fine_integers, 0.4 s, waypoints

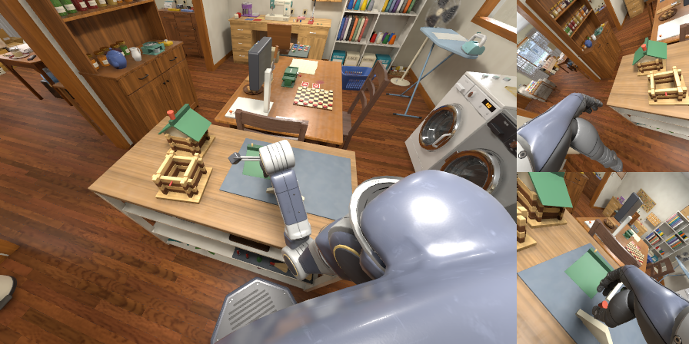R 435 -246 164, 6 -3 -100, 88 -48 7, 26, tips 15 26 125, 23 68 126, 7 68 126, -10 40 66, -22 39 59. L 465 306 427, 0 0 -100, -100 0 0, 96, tips 15 12 123, 21 -106 124, 4 -106 125, -13 -107 122, -28 -104 102. Base. Head -28 51. Camera 100 -35 646, 55 -30 -78, -47 -88 0
43455,-24591,16450,26525,15723,521,2636,1539,2631,12472,2347,6770,12566,656,6763,12569,-978,4017,6578,-2160,3931,5939,46506,30616,42721,22188,-22190,-1,9600,1508,1205,12307,2107,-10567,12423,401,-10621,12530,-1250,-10688,12155,-2811,-10438,10221,0,0,0,-4929,8947

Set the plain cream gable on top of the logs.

38907,-30117,13769,28199,12402,416,2636,1544,2589,12434,2344,6765,12567,652,6819,12502,-984,4022,6563,-2151,3954,5902,46505,30634,42721,22200,-22194,4,9600,1509,1205,12307,2107,-10567,12423,401,-10621,12530,-1250,-10688,12155,-2811,-10438,10221,-9,10,0,-4908,8934
